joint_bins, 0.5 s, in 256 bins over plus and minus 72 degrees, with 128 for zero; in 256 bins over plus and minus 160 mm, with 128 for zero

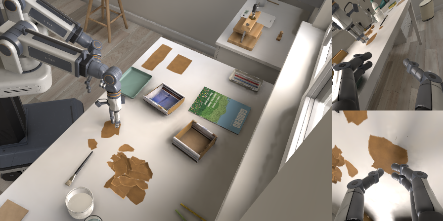R joints 35 85 12 -12 -76 -125, 405 -478 771, 1 -25 -97, -4 97 -25, 16, tips 0 -17 146, 12 16 147, -12 16 147. L joints -25 59 9 83 -66 -66, 349 -216 749, -13 -94 -31, -75 30 -60, 70, tips 0 44 146, 12 -43 147, -12 -43 147. Torso joints 538. Camera 252 -1340 1881, 27 60 -75, 95 -28 12

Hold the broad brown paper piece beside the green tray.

128 126 128 128 130 128 32 128 128 128 128 128 128 128 128 128 128 128 128 128 128 128 143 128 128 128 128 128 128 128 128 128 128
